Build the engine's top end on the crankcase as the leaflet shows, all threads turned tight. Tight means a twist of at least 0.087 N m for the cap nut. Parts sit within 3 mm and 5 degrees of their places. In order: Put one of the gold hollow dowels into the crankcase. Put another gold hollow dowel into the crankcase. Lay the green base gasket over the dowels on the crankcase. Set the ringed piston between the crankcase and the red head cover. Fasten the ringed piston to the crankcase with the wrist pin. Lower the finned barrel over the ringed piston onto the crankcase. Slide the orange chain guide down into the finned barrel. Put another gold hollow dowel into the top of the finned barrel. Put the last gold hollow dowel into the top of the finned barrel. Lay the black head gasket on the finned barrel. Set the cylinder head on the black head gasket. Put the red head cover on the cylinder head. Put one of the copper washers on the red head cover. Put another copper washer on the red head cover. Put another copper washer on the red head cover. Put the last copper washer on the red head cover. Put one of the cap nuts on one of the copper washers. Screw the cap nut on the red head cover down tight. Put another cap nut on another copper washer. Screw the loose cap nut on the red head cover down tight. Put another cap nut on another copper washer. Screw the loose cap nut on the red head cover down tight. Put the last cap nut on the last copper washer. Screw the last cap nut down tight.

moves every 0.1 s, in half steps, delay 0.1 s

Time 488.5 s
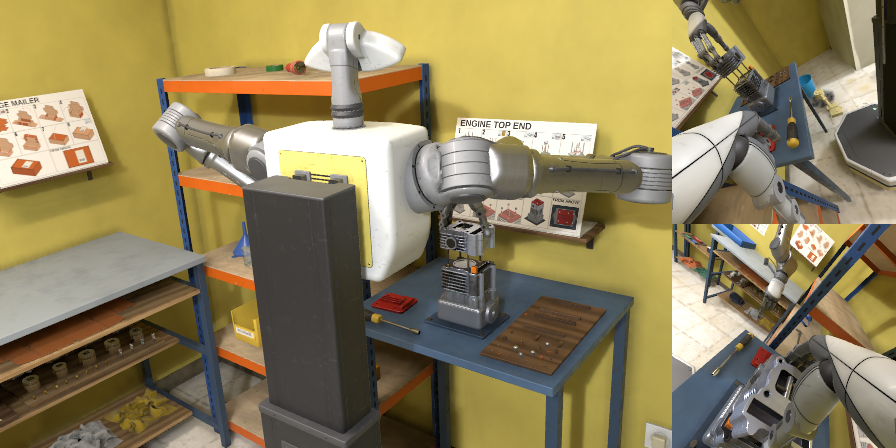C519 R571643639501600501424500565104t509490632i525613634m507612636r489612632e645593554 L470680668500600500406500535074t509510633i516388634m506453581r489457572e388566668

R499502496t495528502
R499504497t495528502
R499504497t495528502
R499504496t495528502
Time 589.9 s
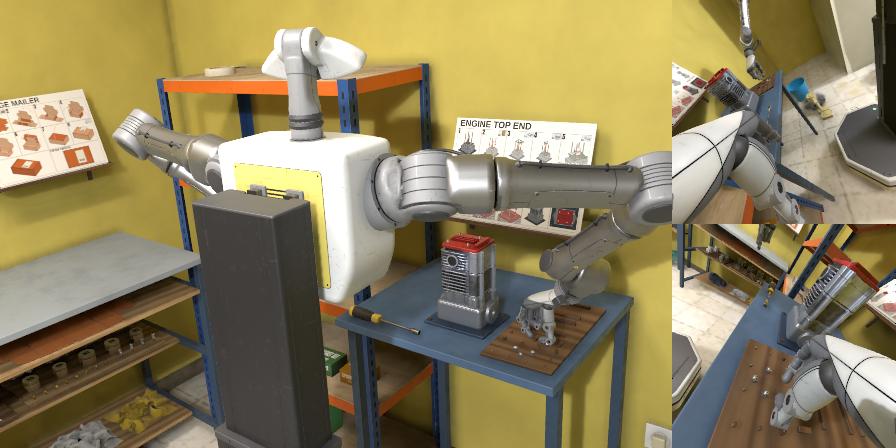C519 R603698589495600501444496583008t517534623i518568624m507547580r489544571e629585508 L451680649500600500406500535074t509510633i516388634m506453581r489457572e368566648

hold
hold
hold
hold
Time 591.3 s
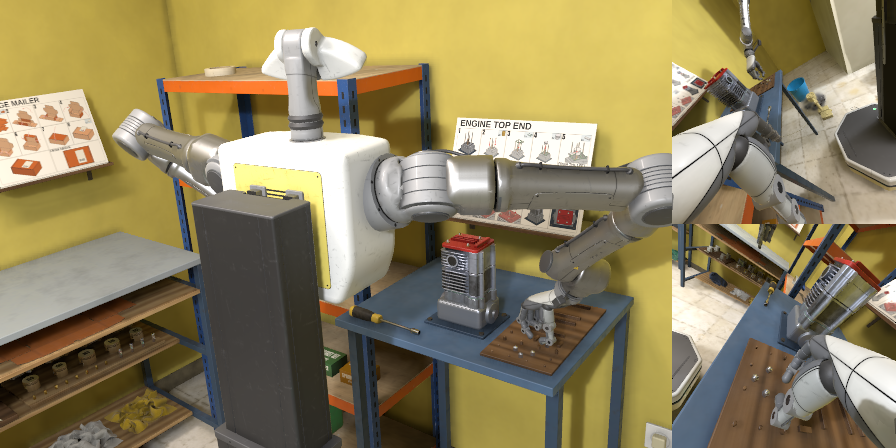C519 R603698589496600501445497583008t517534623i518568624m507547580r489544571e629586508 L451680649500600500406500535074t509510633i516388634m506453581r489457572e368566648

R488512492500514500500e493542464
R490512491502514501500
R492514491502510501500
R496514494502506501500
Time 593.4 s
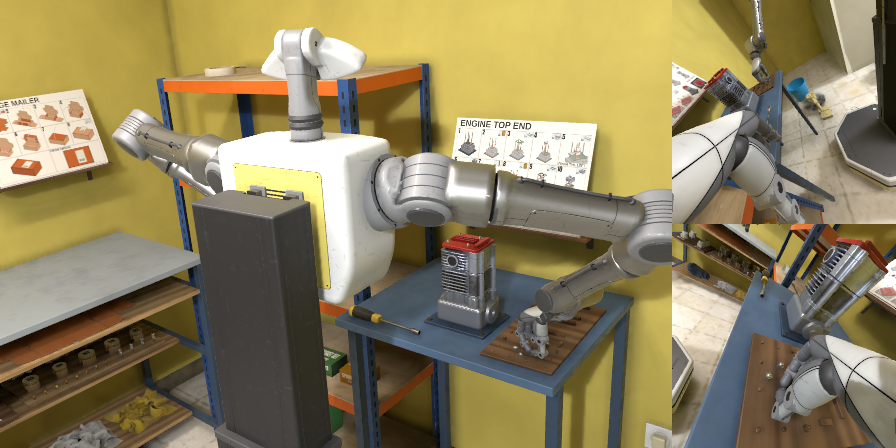C519 R600705587496600502455496589000t518540623i519561623m507547578r489544569e626599499 L451680649500600500406500535074t509510633i516388634m506453581r489457572e368567648

Rt501510497i501495498m500500497r500500497
Rt501510496i501494497m500500497r500500497
R498498499t501511496i501493497m500500497r500501497
R498490499t501512495i501492496m500500497r500501497
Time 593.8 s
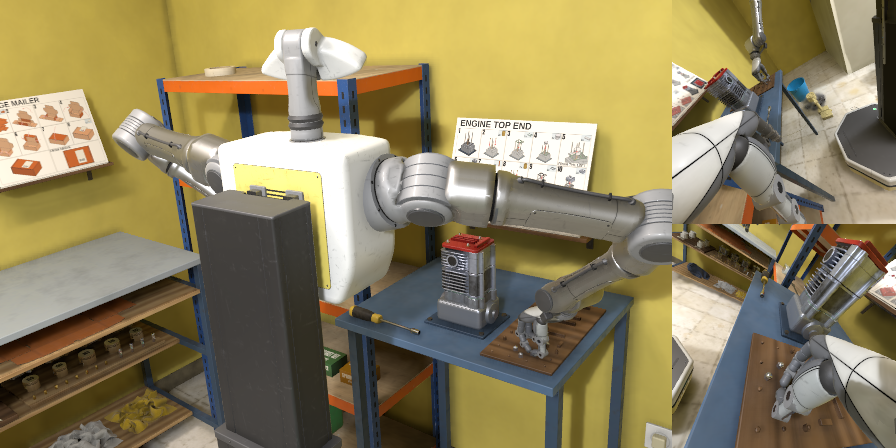C519 R600705587496600502455496589000t518541623i520561623m507547574r489544565e626598499 L451680649500600500406500535074t509510633i516388634m506453581r489457572e368567648

R497478501t501512495m500500497
R496468505500496500500t501513494i501490495r500501498
R495462509500490500500t501510496i501493497m500501497r500501498
R491448522500482500500t501508496i501494497r500501498
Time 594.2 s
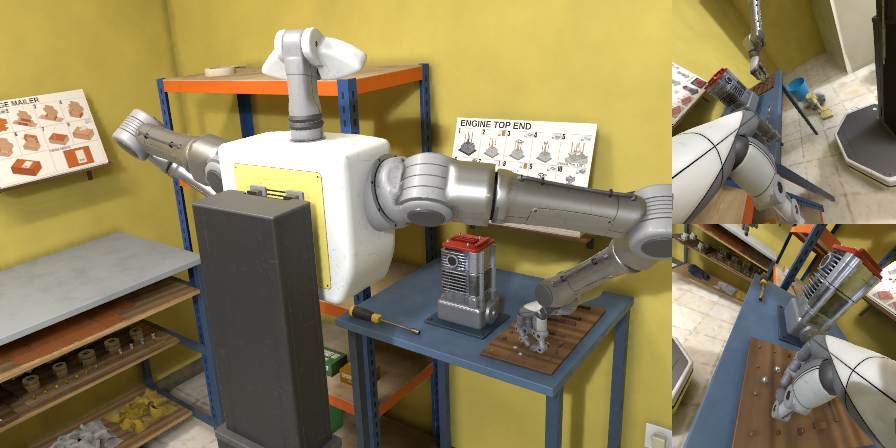C519 R600700588496600502453496588000t518541623i519561624m507547571r489545562e628592501 L451680649500600500406499535074t509510633i516388634m506453581r489457572e368567648

R489432532498474499500t501510496i502492496m500501498r500501498e514408580
R488420538498468499500t501511495i502491495m500501499e507420568
R478410541498464499500t501512495i502489494m500501499
R478406541497462501500t501512495
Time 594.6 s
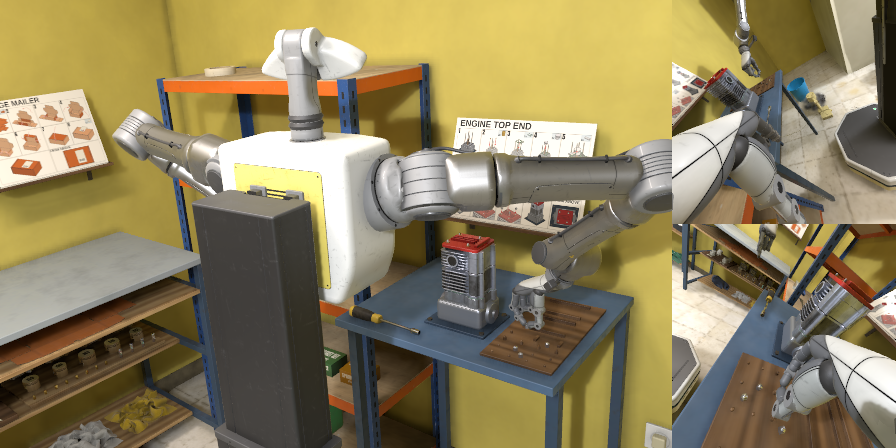C519 R598685596496600502436496577000t518542623i520561624m507548568r489546560e629576513 L451680649500600500406499535074t509510633i516388634m506453581r489457572e368567648

R481406540499462502500t501512495
R482408542499462502500t501512495e498482537
R484410543497462501500t501512494e497482547
R483412547497462501500t501512494e495482553
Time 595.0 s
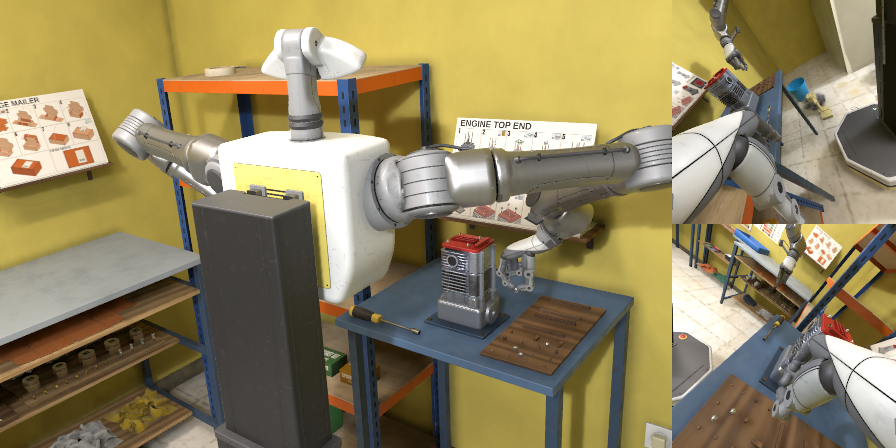C519 R594665605496600501417496556000t518542623i519561624m507549568r489547560e629572519 L451680648500600500406499535074t509510633i516388634m506453581r489457572e368566648

R482418549497462501500t501512495e492482563
R480430556497462501500t501512495
R477444564499462502500t501512495
R474462574500464500500t501512495
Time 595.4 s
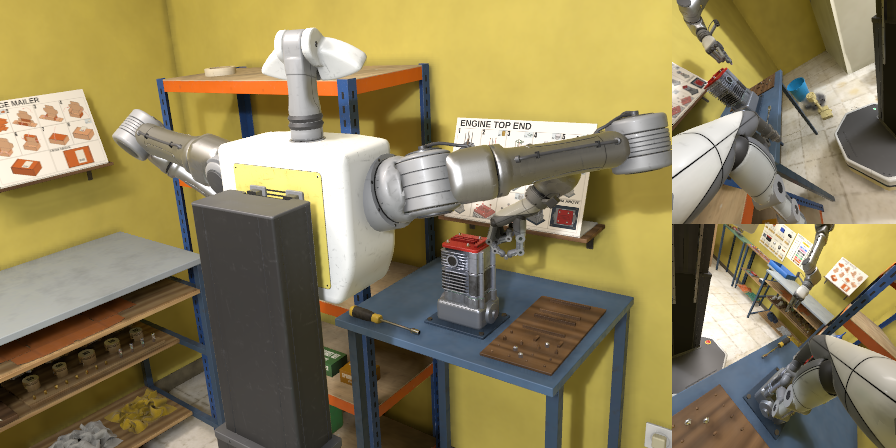C519 R590649617496600499405496530000t518542623i519561624m507549568r489547560e627570534 L451680649500600500406500535074t509510633i516388634m506453581r489457572e368566648

R471478581500464500500t501512495e467516615
R468490584500464500500t501512495e456518616
R470496581500468500500t501512495e450524614
R476498560501476498500t501512495e456516584
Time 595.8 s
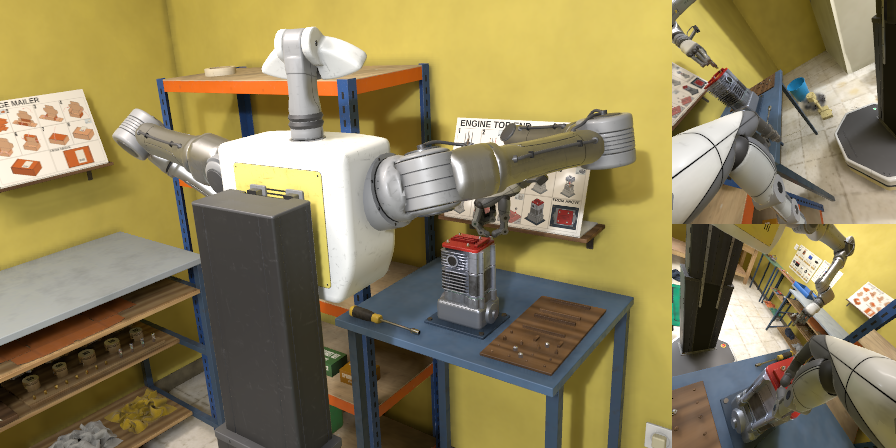C519 R584645635496600497400496503000t518542623i519561624m507549568r489547560e618574558 L451680649500600500406499535074t509510633i516388634m506453581r489457572e368566648

R487498534501484498500t501512495
R494498513t501512494
R497498503501498498500t500508496i501492496
R499498502t500505498i501495498
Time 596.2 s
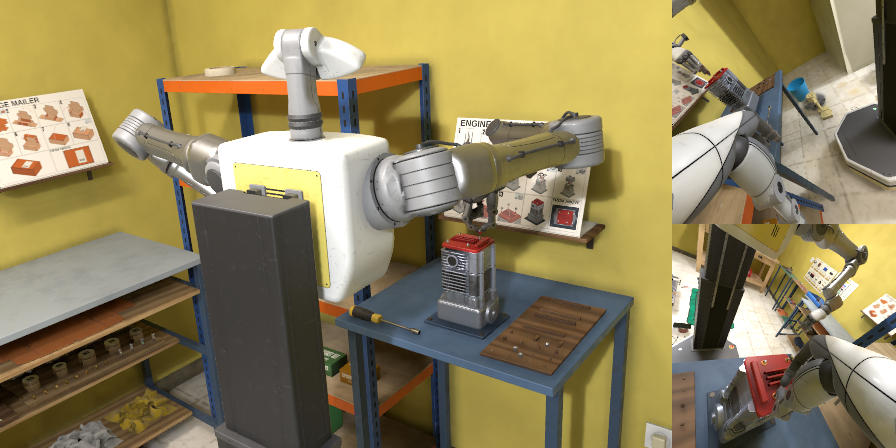C519 R581645643496600497400496493000t518542623i519561624m507549568r489547560e614575566 L450680649500600500406500535074t509510633i516388634m506453581r489457572e368566648

Rt500505498
Rt500506498
Rt500506498m500500501r500500501
R501498496502498501500t500506498
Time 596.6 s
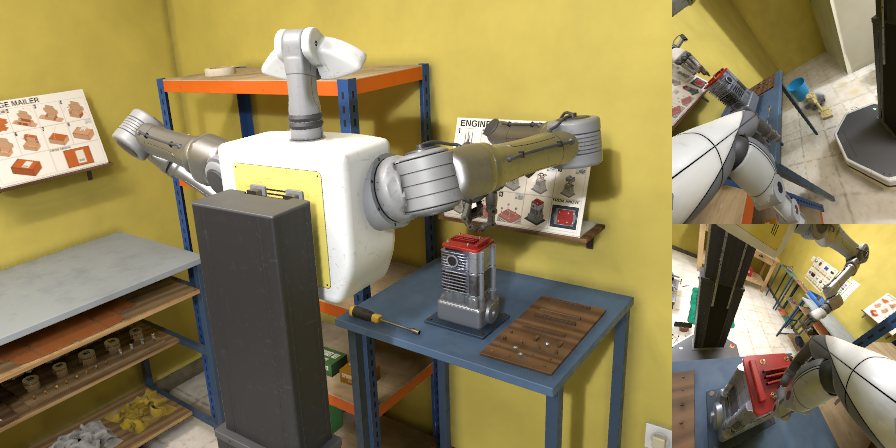C519 R581645643497600497400497493000t518542623i519561624m507549568r489547560e614575566 L450680649500600500406500535074t509510633i516388634m506453581r489457572e368566648

Rt500505498
R501498496500500500500t500505498
Rt500505497
R499502496t500505497
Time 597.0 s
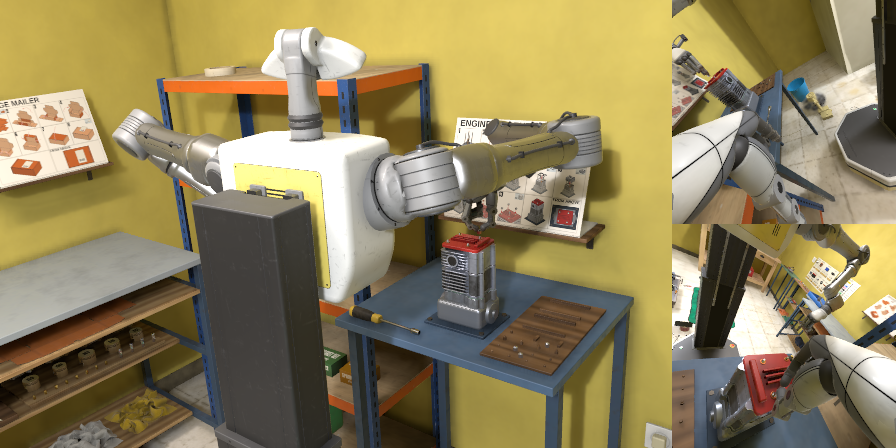C519 R581645643497600497400497492000t518542623i519561624m507549569r489547561e614575566 L451680649500600500406500535074t509510633i516388634m506453581r489457572e368566648

R499506496t500505498
R502506494t500505498
R501504496t500505498
Rt500505498
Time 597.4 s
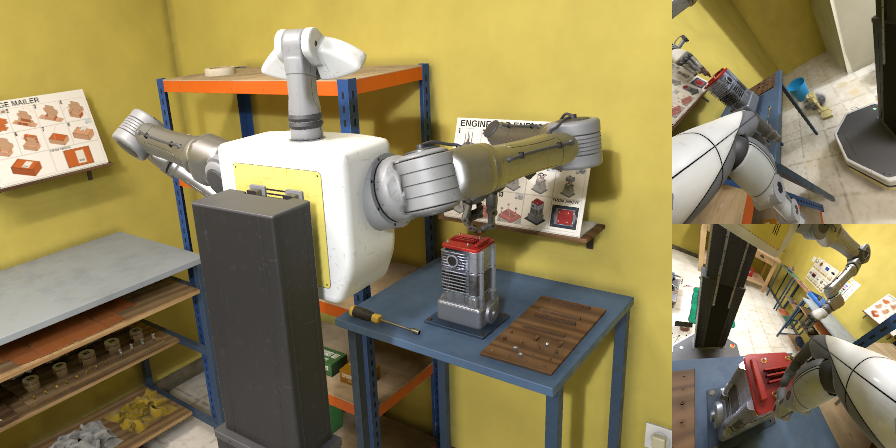C519 R581646643497600497400497492000t518542622i519561624m507549569r489547561e614576566 L450680649500600500406500535074t509510633i516388634m506453581r489457572e368566648

Rt500505498
Rt500505498
Rt500505498
Rt500505498
Rt500505498
R501498496t500505498
Rt500505498
R502498494t499505498
Rt499505498
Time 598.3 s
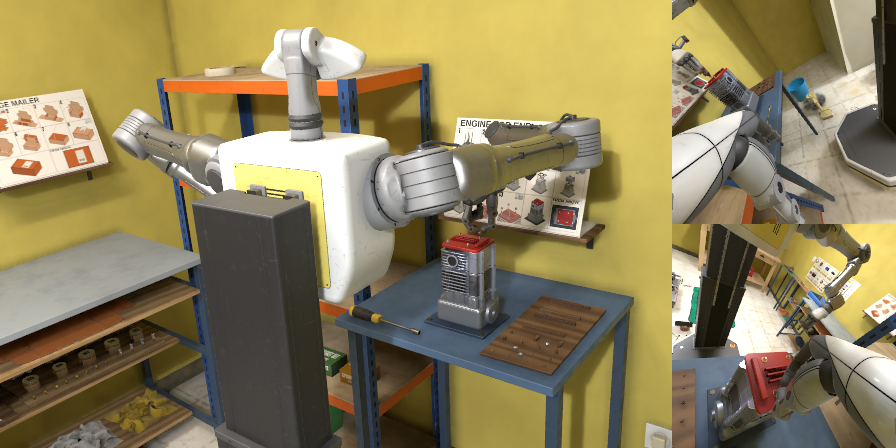C519 R581646643497600497400497492000t518542622i519561624m507549569r489547561e614576566 L450680649500600500406500535074t509510633i516388634m506453581r489457572e368566648

Rt499505498
Rt499505498
Rt499505498
Rt499505498
R501500496t499505498
R501504496t499505498
R499504496500504500500t499505498m500499501
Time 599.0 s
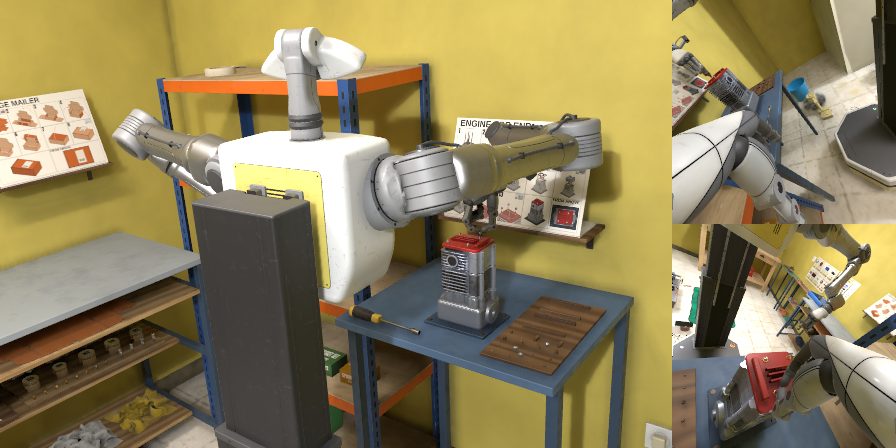C519 R582647643497600497400497492000t518542622i519561624m507549569r489547561e614576566 L450680649500600500406500535074t509510633i516388634m506453581r489457572e368566648

R499502496500508500500t499505498r500499501
R501502496500512500500
R501502496500518500500t501505498
R501502496500520500500t501506498i501495497
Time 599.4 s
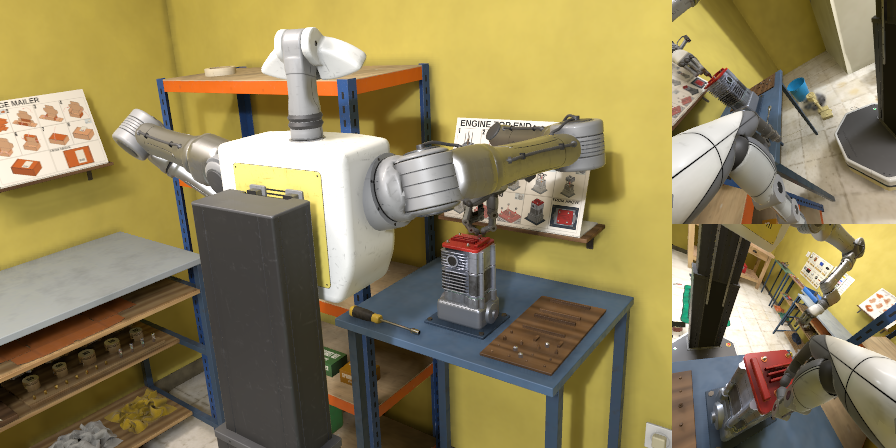C519 R581647643497600497400497502000t518543622i519560623m507548570r489546562e615576564 L450680649500600500406500535074t509510633i516388634m506453581r489457572e368566648

R501502496502516501500t501507498i501494497m500501499r500501499
R501502496502520501500t501508498i501493497e509494486
R499502496500538500500t501509497i502492496
R500502494500560500500t501509497i502491496m500500499r500500499e524476453
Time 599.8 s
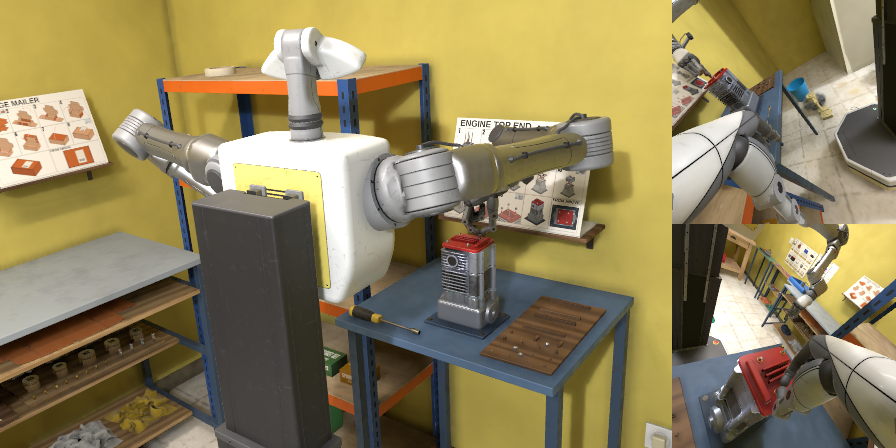C519 R582647643496600498402497521000t518543622i519560623m507549569r489547561e618574559 L450680649500600500406500535074t509510633i516388634m506453581r489457572e368566648

R500504494500578500500t501510496
R500504494502580501500t501510496e515438454
R500502494502566501500t501510496
R499504496502554501500
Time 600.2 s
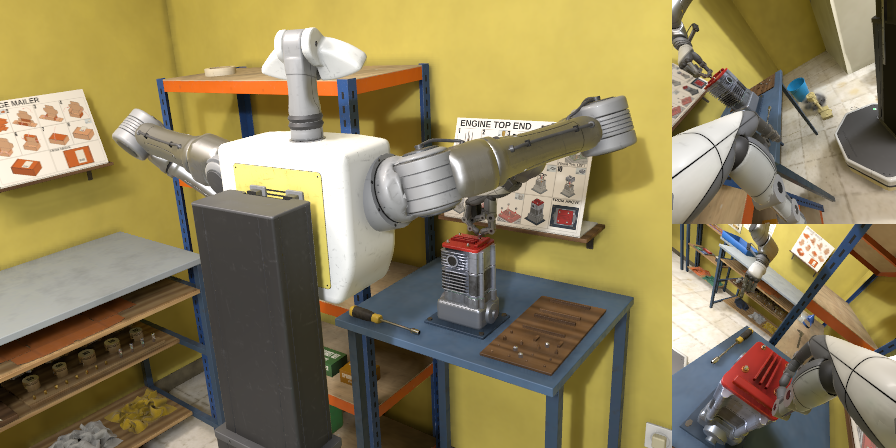C519 R582647643496600500428497569000t518543622i520561624m507549568r489546560e621561550 L450680648500600500406500535074t509510633i516388634m506453581r489457572e368566648

R499504497502550501500
R501502496500544500500e470420522
R499502496499532502500e491472503
R497502495501524503500
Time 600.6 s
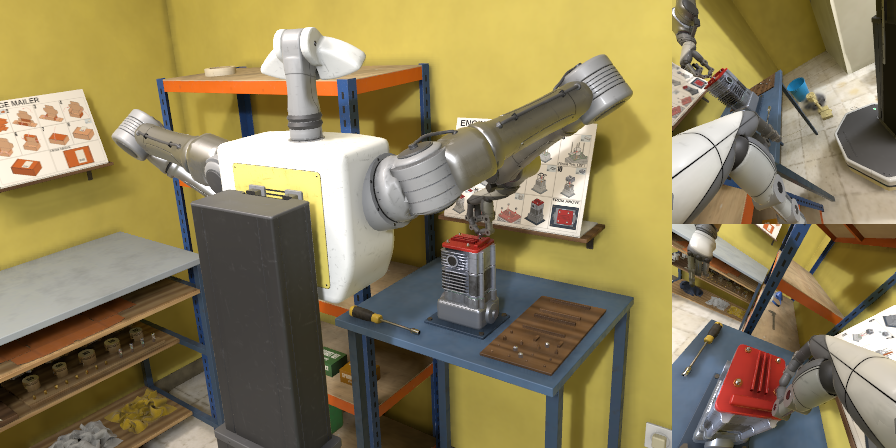C519 R582647643496600501453497588000t518542622i520560624m507549568r489546560e618547551 L450680649500600500406500535074t509510633i516388634m506453581r489457572e368567648

R498504493502524501500
R498502493500524500500
R497502495500524500500
R497502497502524501500
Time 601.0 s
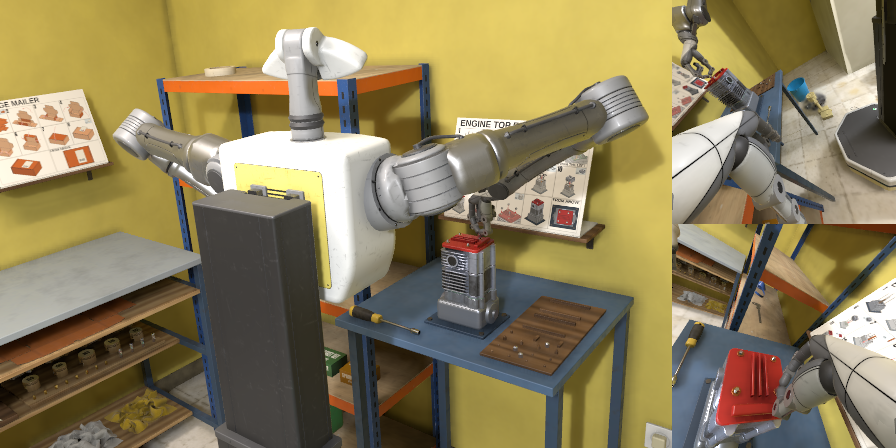C519 R582647642497600502470497595000t518543622i520560624m507549568r489546560e623559544 L451680649500600500406500535074t509510633i516388634m506453581r489457572e368566648

R497504497502526501500
R497504497500542500500e509552492
R497504497500570500500
R497504497500590500500e499560523
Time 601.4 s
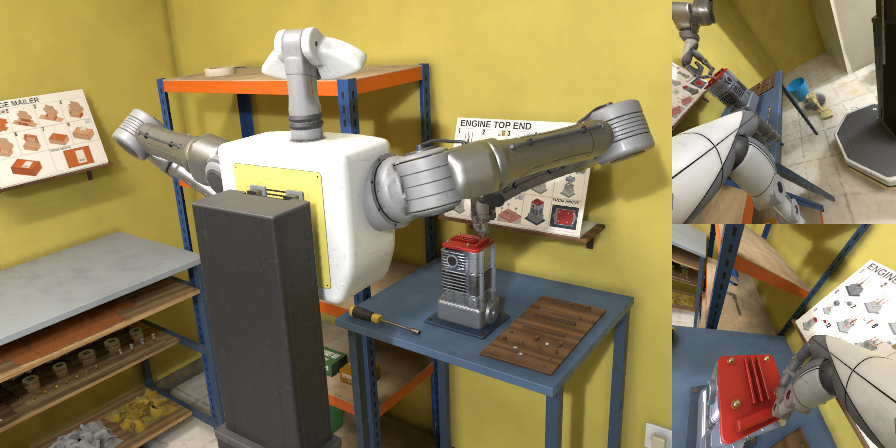C519 R582647642498600503504497600000t518543622i520560624m507549568r489546560e625570542 L451680649500600500406500535074t509510633i516388634m506453581r489457572e368566648

R497504497500596500500
R496504499500596500500e475534572
R496502501501594498500
R497502501501594498500e456526589
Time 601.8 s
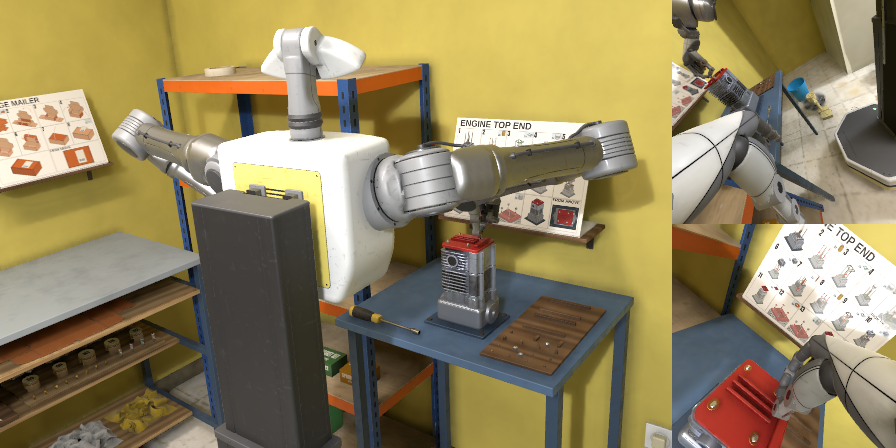C519 R581647642500600505569497572000t518542622i520560624m507549568r489546560e621578554 L450680649500600500406500535074t509510633i516388634m506453581r489457572e368567648

R497502501498596499500
R497502501498596499500e446510588
R497504501499594497500e439460591
R499502502499584497500e437430583 Le501500503
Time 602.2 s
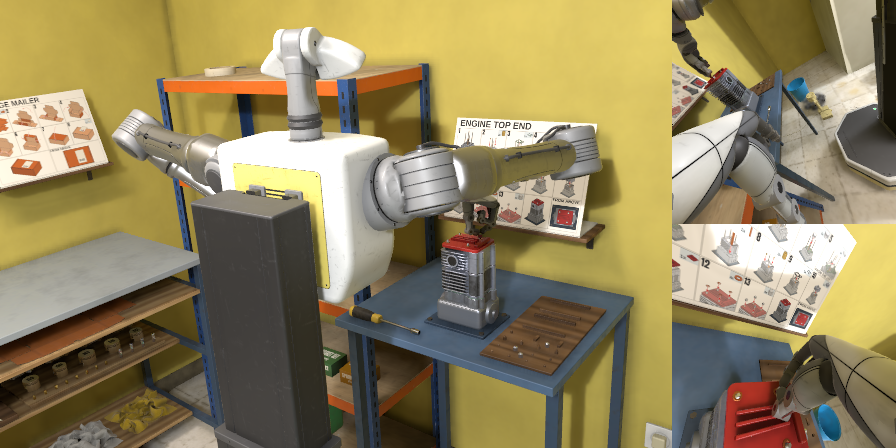C519 R581647642502600504600497508000t518542622i520560623m507549568r489546560e610577572 L450680649500600500406500535074t509510633i516388634m506453581r489457572e368567648

R499502502498568499500e440432567
R502498501498546499500e457448543
R502494501498520499500e474464523
hold
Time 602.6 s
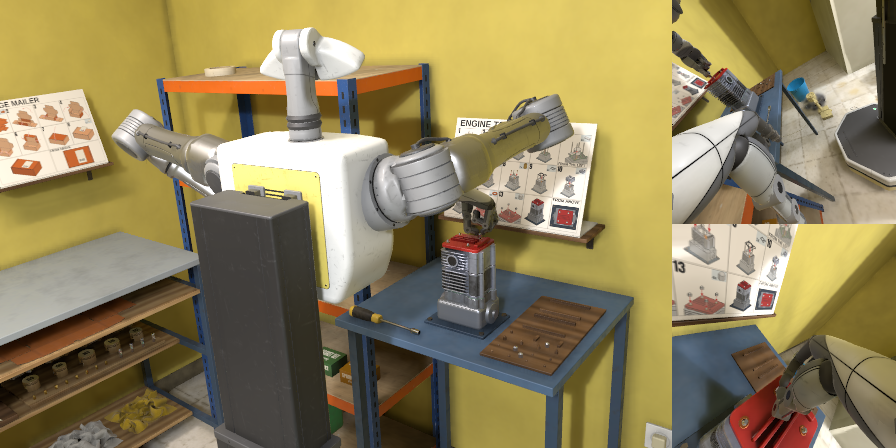C519 R581647642504600502596497474000t518542622i520560624m507549568r489546560e602565581 L450680649500600500406500535074t509510633i516388634m506453581r489457572e368566648

R503494499
hold
hold
R501498496
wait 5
Rt503511496i500492496
hold
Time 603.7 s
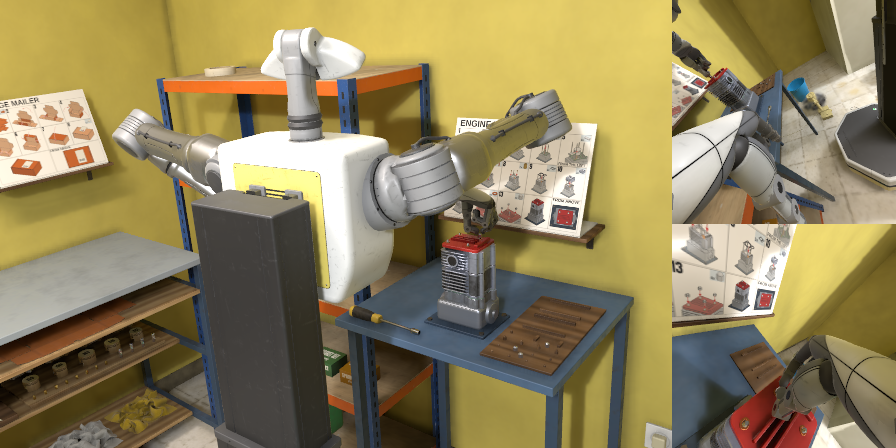C519 R581647642504600501596497474000t518542623i520560624m507549568r489546560e601565581 L450680649500600500406500535074t509510633i516388634m506453581r489457572e368566648

Rt503511495
Rt501506498i501496499
Rt501506498i501495498m500500501r500500501
Rt501506497i501495497
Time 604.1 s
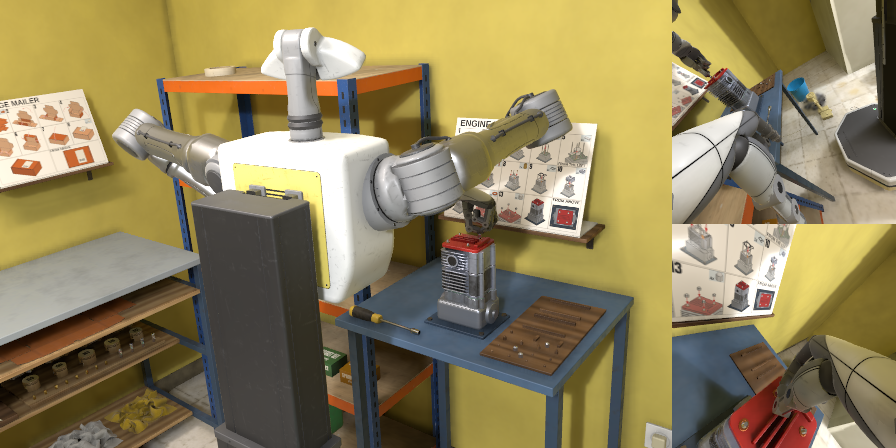C519 R581647642504600501596497473000t519546622i520557622m507548568r489546561e601564581 L450680649500600500406500535074t509510633i516388634m506453581r489457572e368566648

Rt501507497i501494497
Rt501504497i501496497m500500501
Rt500497500i500503500m500498504r500498505
Rt498489500i499509501m500499509r500497507
Rt498488501i498511502m500499506r500500507
Rr500499506
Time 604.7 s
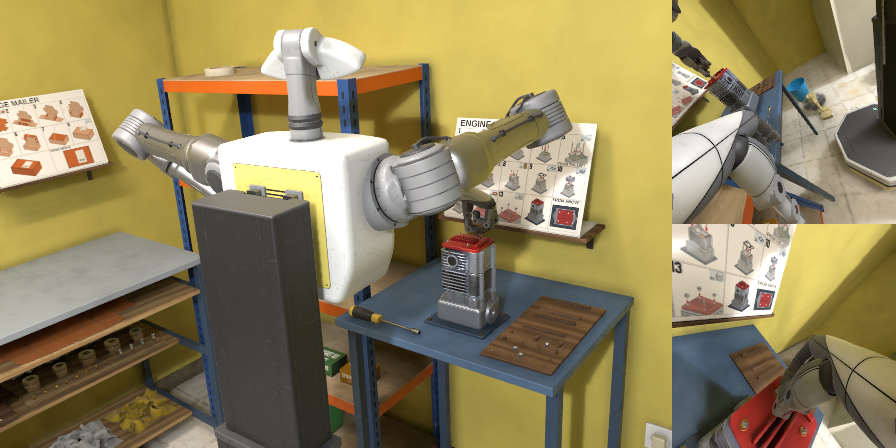C519 R581647642504600501596497474000t518540621i519563623m507547575r489544567e601565581 L450680649500600500406500535074t509510633i516388634m506453581r489457572e368566648

Rt499496501i499503501m500500502
R499498497498500499500
R501498498496500499500t500501500i500499500m500500502
R500498500494500498500m500500502
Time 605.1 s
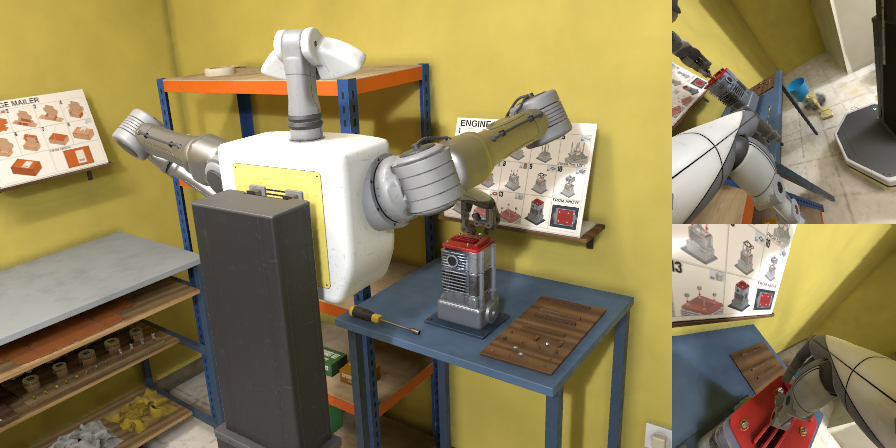C519 R581647642504600500596496474008t517533622i518568624m507547577r489543571e601565582 L450680649500600500406500535074t509510633i516388634m506453581r489457572e368566648

R501498498492500499500m499500502e482490515
R501498498492500499500m499500502e480484517
R501498498492500498500e480482515
R499498497494500498500e483490513
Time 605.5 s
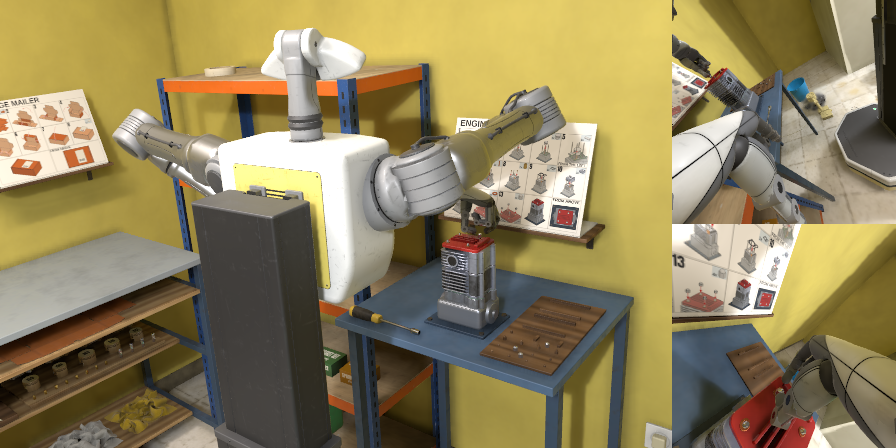C519 R581647643505600494596494474007t517534622i518568624m506547579r489543571e597561584 L450680649500600500406500535074t509510633i516388634m506453581r489457572e368566648

R499500496494500500500e488500511
R501500496493486502500
R501498496495462503500
R502498494496436505500
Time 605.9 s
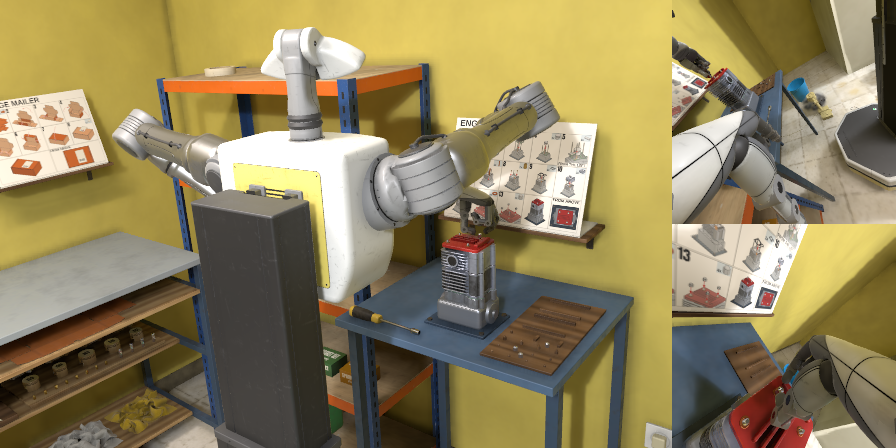C519 R581647643506599490598493482007t517534622i518568624m506547580r489543571e597560584 L450680649500600500406500535074t509510633i516388634m506453581r489457572e368566648

R502500494497416510500
R502500494496406511500t500501500
R501500496496402511500
R501500496496402511500
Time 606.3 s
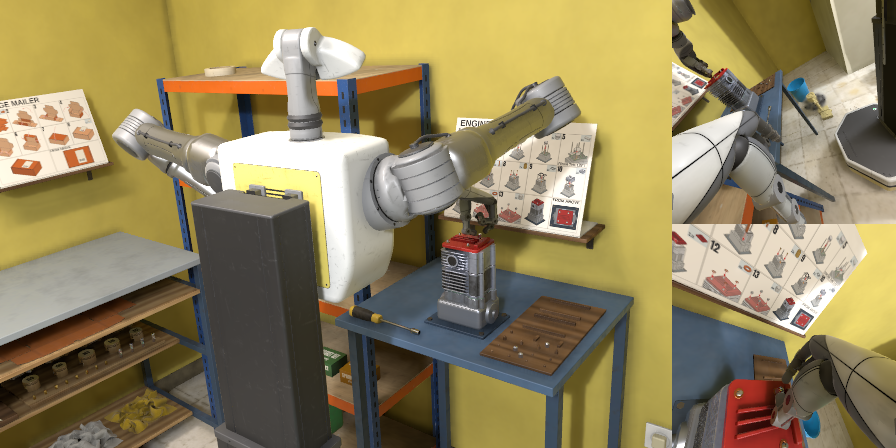C519 R581647642506599489589499545006t517535622i518568624m506547580r489543571e608558571 L450680649500600500406500535074t509510633i516388634m506453581r489457572e368566648

R501500496496402511500
R503498497496402511500e544490424
R503498497496402513500
R501498496496402513500
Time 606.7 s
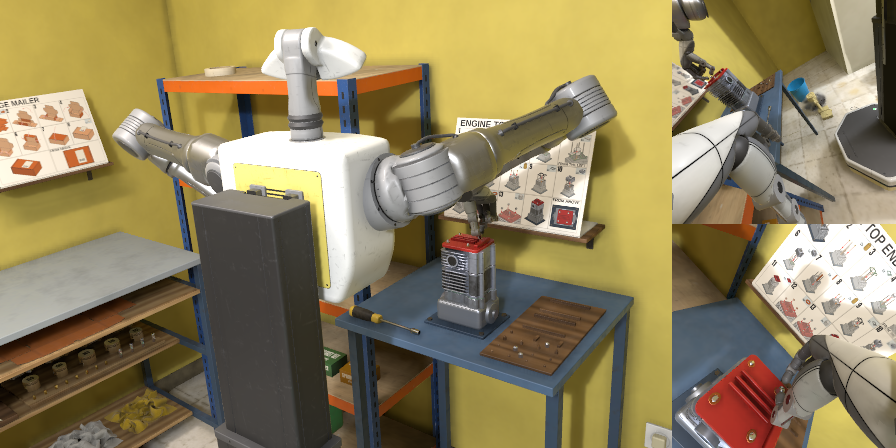C519 R581648642507599489535508593006t517535622i518568624m506547580r489543571e617555556 L451680649500600500406500535074t509510633i516388634m506453581r489457572e368566648

R501500496496404513500e498456480
R501498498496418511500
R501494503499440510500
R503496503500456506500e461448536
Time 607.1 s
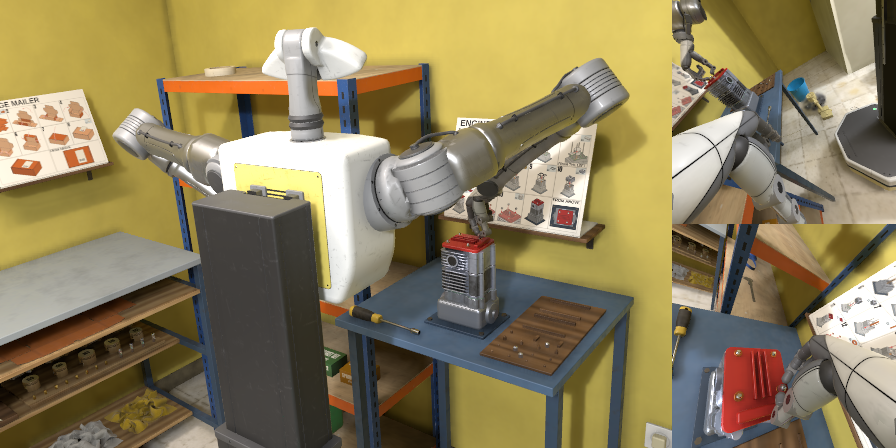C519 R581648642507599489475512596006t517535622i518568624m506547580r489543571e616547555 L451680649500600500406500535074t509510633i516388634m506453581r489457572e368566648

R504496501499462504500e487494519
R501498496497458503500e523552495
R500500494496444505500
R502500494495430509500
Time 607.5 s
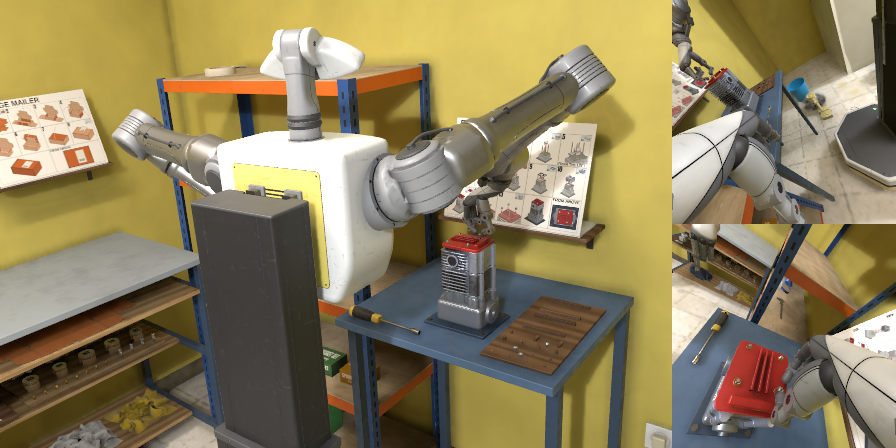C519 R582648643507599490440512579006t517535622i518568624m506547580r489543571e616551556 L450680649500600500406500535074t509510633i516388634m506453581r489457572e368566648

R499498496492418510500
R496498499492410510500
R496500499492404510500e467572569
R499500497492402510500
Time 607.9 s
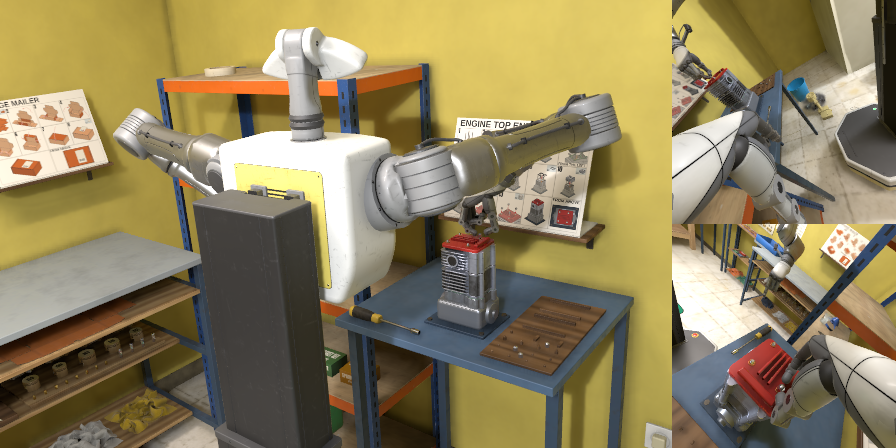C519 R582648643506599491407509536006t517535622i518568624m506547580r489543571e617566560 L451680649500600500406499535074t509510633i516388634m506453581r489457572e368566648

R499500497493402508500e439542590
R499502496491402508500
R499498496492410506500t500503500i500498500e424512585
R499498496492426504500t501505500i501496500
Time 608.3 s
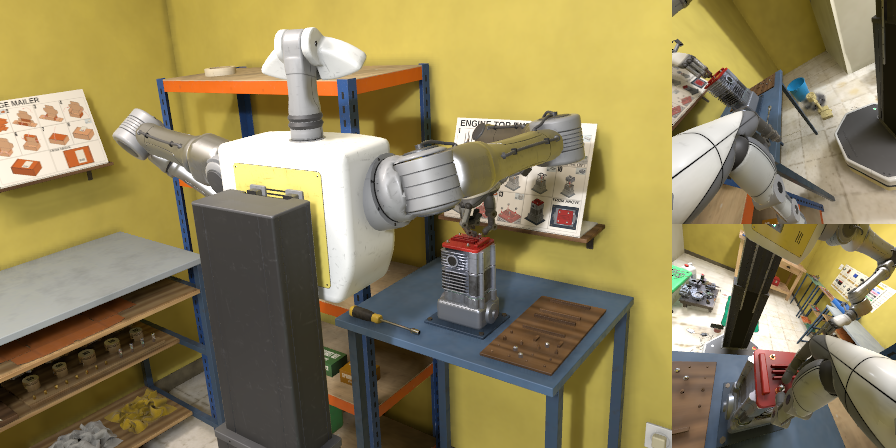C519 R581648643505600491407501464006t517535622i518568624m506547580r489543571e606576577 L450680649500600500406500535074t509510633i516388634m506453581r489457572e368566648

R499498496495448503500
R501498496496474499500t501505500i500496500
R504498495499504496500t501505500i500496500
R504500495502536494500i500496500e515496486
